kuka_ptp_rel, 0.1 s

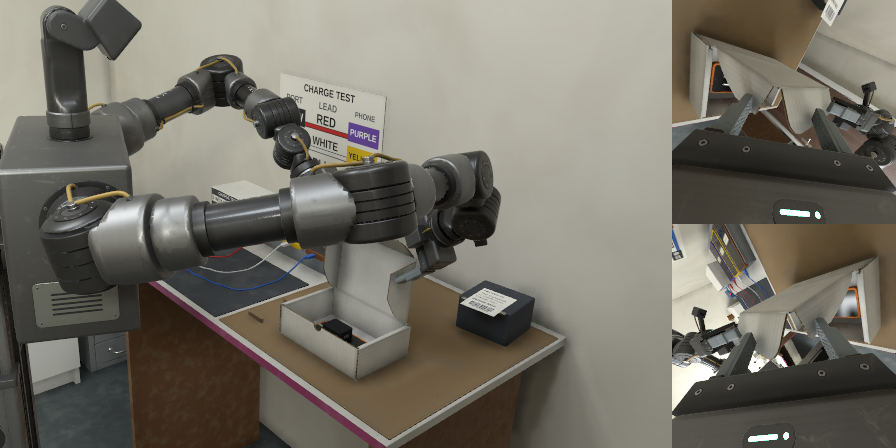R joints 105 24 -109 67 -51 63 -37, 597 -104 206, -30 71 -64, 5 -66 -75, 84. L joints 110 35 -108 118 -30 -4 31, 537 33 207, 31 -70 -64, 45 -49 75, 84. Torso joints 701. Base. Camera 86 -1129 690, 33 88 -35, 94 -34 5

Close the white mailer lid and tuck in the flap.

R: PTP_REL {A1 1.10, A2 -1.71, A3 -1.21, A4 -0.17, A5 -1.65, A6 -1.66, A7 1.62}
R: GRIP(73.9)
L: PTP_REL {A1 0.97, A2 -1.80, A3 -0.30, A4 -1.79, A5 -2.63, A6 2.50, A7 2.98}
L: GRIP(73.7)
